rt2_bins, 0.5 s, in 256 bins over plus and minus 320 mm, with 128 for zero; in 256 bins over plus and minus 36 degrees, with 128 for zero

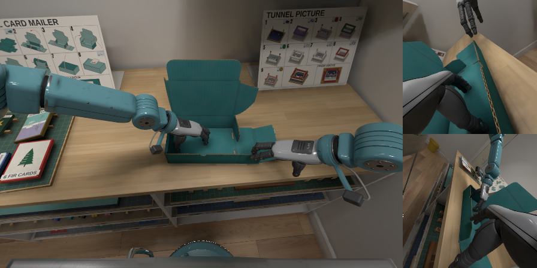R 363 -204 88, 14 1 -99, 43 90 7, 96, tips 15 -12 123, 22 106 124, 5 107 125. L 469 33 17, 1 -1 -100, -34 94 -1, 83, tips 15 2 125, 22 -94 125, 4 -97 125. Base. Head 0 54. Camera 146 0 535, 58 0 -81, 0 -100 0

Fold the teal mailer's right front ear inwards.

0 132 123 113 122 139 130 0 128 128 128 128 128 128 128 128 128 128 128 128 128 128 128 77 129 126 128 128 130 128 128 128 128 128 128 128 128 128
